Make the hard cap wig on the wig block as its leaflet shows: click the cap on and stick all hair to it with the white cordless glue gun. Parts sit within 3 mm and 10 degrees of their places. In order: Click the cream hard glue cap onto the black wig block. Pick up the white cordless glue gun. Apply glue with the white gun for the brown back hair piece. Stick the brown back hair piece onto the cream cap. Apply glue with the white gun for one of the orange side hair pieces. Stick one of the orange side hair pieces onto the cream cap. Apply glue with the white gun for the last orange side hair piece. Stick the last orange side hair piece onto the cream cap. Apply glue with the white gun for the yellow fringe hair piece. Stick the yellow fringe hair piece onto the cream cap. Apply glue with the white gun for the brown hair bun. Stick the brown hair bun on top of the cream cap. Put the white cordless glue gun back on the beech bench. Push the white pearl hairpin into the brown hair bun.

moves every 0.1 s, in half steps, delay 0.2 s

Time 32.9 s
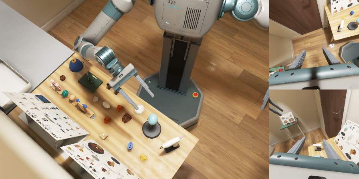C562 R503756372563548439423539450078e423775471 L627734347492591459431525568076e704701406

R491646567557550514500 L394618493533564493500e400598410
R493644568555552514500 L394618493532564497500e408572423
R490644568552554518500 L395618495530564500500e407566433
R492644569549558518500e552536508 L395618495529564505500e404568441
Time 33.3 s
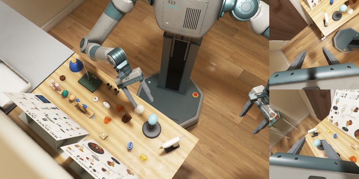C562 R501784384542574448411545493078e430782475 L607757345488598485466510593076e687722386

R490642571547560521500e521514493 L395616492529564508500
R489640570542562525500e498494476 L395616492529562512500
R487640569538562527500e491486463 L395616492529562515500
R487634563532560527500e494486452 L395614492528562519500
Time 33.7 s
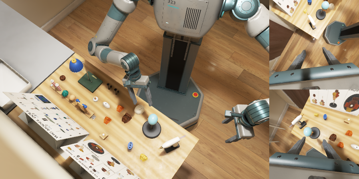C562 R500809395519591462412532534078e438789477 L589777343486599509503491600076e671734375

R487622553528556526500e500488447 L395614492528560522500
R486602537520544520500e502488448 L398614492528560526500
R487580520513530515500e497486458 L398612492528558529500
R490554510507516508500e493488469 L403606491527552531500
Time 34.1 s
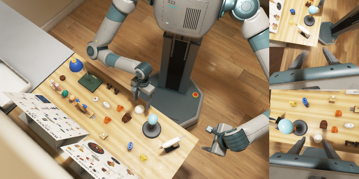C562 R498832406493598479427509567078e438787470 L572797341484593533540476588076e651746368

R495528504503508502500e495490481 L411594494522546530500
Re496496492 L422586496518540529500
L434578504516536528500
L444574510515530527500
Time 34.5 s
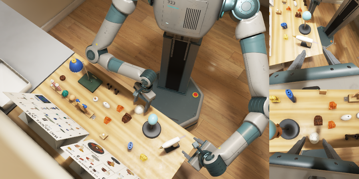C562 R496843408484598486436500577078e437785465 L555815339482582554570472566076e627754364

L454566517513526523500
L468556525509518517500
L480542530504512511500
L493526522
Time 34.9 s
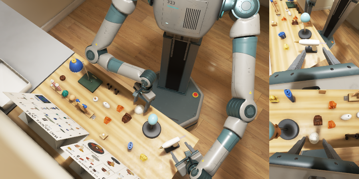C562 R496844408484598487437500577078e437785464 L544828340481573566585479548076e604756363

hold
hold
L500498503
hold
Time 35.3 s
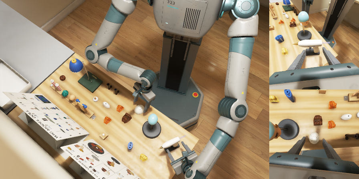C562 R496844408484598487437500577078e437785464 L542834343482571568589482542076e598758365

hold
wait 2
R502496504 L502494504
hold
hold
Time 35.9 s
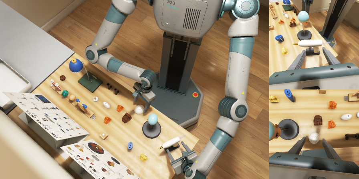C562 R496844408484598487437500577078e437785464 L542834343482571568589482543076e599758365

hold
R500502500 L501500506
R496516499500492500500e487486490 L495514519
R494532498500486500500e478478483 L491530534
R491544495500486500500e478480486 L488540544
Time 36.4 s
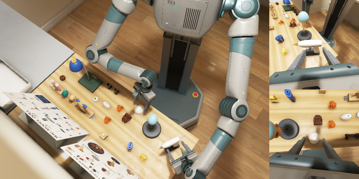C562 R496844408484598487437500577078e437785465 L542834344482571568589482543076e599758365

R491546495e489490494 L488544549
R494536498500496500500 L491536541
R496526499 L494528534
L497516520
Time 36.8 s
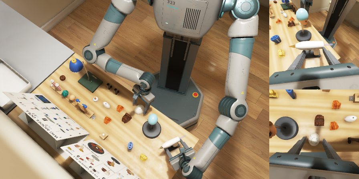C562 R495850407485598486432500573078e434782463 L540840349482571568589482543076e600762368

hold
hold
hold
R502498501500500500469 L500498503500500500471
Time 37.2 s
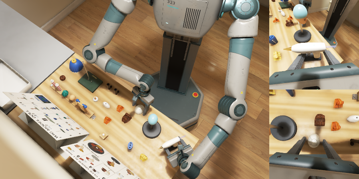C562 R494853407485598486431500572078e434782463 L539844353482571568589482543076e601765370

hold
hold
hold
hold
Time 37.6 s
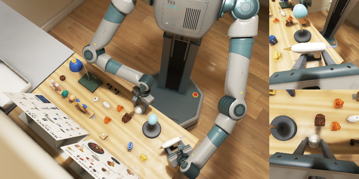C562 R494854407485598486431500572054e434782463 L539844354482571568589482543049e601765370

hold
R500500503500500500493
hold
R500498503500500500504
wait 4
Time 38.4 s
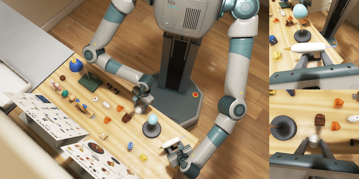C562 R494853407485598486431500572052e434782463 L539844354482571568589482543048e601765370

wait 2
R504462498500494500500 L505466504502502494500
R506422492501488498500e478466457 L509434507507504488500
R511380486504480498500e469442425 L519408515511508476500
R516356477507474498500e473434408 L530400526515512468500e496456469
R522344469508470499500e486434401 L540398533517514462500e498446463
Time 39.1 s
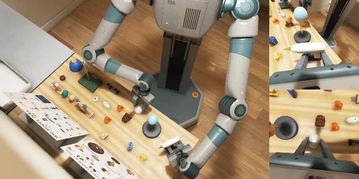C562 R495848406486598485429500570052e433781461 L539840354484570569588479542048e602764369

R529342459507468498500e500436396 L548400540516514459500e501440460
R535348449507468498500 L552404543517514458500e501438463
R543358435507468498500e520420379 L551408545516512459500e501440466
R555380416507468498500e521388362 L540434533513510470500e497456475
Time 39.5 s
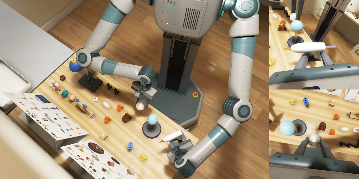C562 R498824401489598486419499558052e430770446 L545824359503566575585458533048e603756364

R564410401505468496500e522360358 L524462518
R560470407505470496500e524394394
R548528426504474495500e526450444
R529560456502482497500
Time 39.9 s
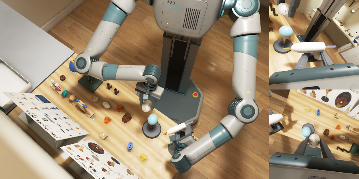C562 R505805390492599488410498544052e434753424 L551813364518558579578442525048e605748359

R513562480500490497500
R504544495
L499496504
hold
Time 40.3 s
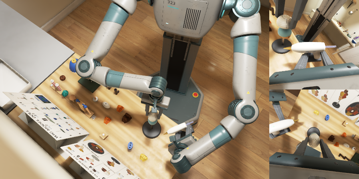C562 R513808378495599490405498531052e438748417 L552812364520557580577440524048e604748359

hold
hold
hold
R499508504501500498490
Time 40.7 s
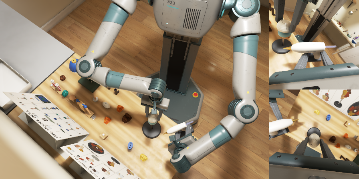C562 R513812378496599490405499530053e438749418 L552812365520557580577440524048e604748359

R501520506
R501528506
R499530504501500498500
R500530503
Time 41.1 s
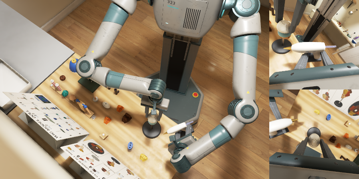C562 R513814378496599490405499530054e438750418 L552812365520557580577440524048e604748359

R499528502
R500524503
R502516504
hold
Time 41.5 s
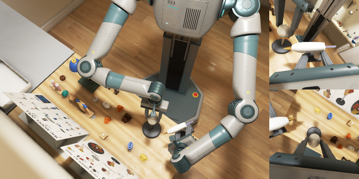C562 R513819378497600491405500530055e438753420 L552812364520557580577440524048e604748359

R501510506
hold
hold
R501502506
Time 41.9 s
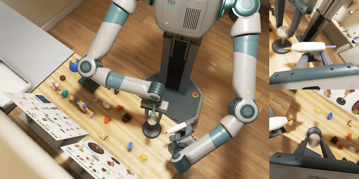C562 R513820378497599490405500530055e438753420 L552812365520557580577440524048e604748359

R501496506
hold
hold
hold
hold
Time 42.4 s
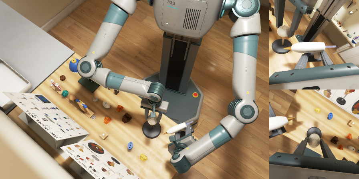C562 R513820378497600491405500530055e438753420 L552812364520557580577440523048e604748359

R502500504502500501513
hold
hold
hold
R499498502
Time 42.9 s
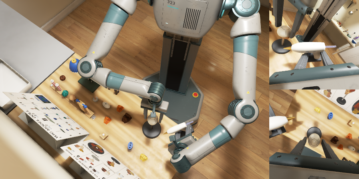C562 R513820378497600491405500530068e438753420 L552812364520557580577440524048e604748359

hold
hold
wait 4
R499482504
R501466506
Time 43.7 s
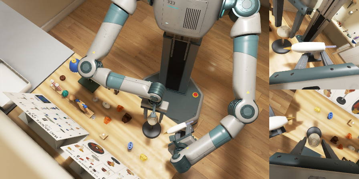C562 R513820378497600491405500530068e438753420 L552812365520557580577440524048e604748359

R501452506
R498444506501500498478
R477424510509506492500
R451408515519512485500 L498496506
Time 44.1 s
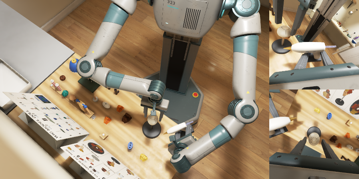C562 R513815379497600491405500530065e438752419 L552812365520557580577440524048e604748359

R411422517529518479500 L485496529e497494498
R382454518533520477500 L467494555e498484493
R367500518535520474500 L454492578e493470487
R366536520537520475500 L450492590e487472487
